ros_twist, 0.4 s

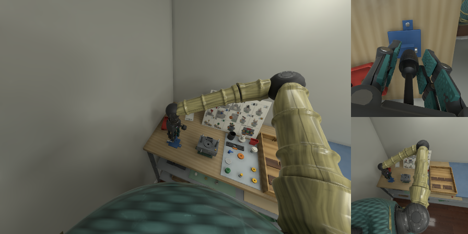R 599 38 990, 0 0 -100, -77 64 0, 38. Base. Head 3 46. Camera 131 4 1659, 69 3 -72, 5 -100 0

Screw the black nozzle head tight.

twist: {linear: {x: 0.001, y: 0.002, z: 0.000}, angular: {x: 0.00, y: 0.00, z: 0.02}}
gripper: {position: 0.000}
cmd_vel: {linear: {x: 0.000, y: 0.000}, angular: {z: 0.000}}
head: {pan: 0.00, tilt: 0.00}
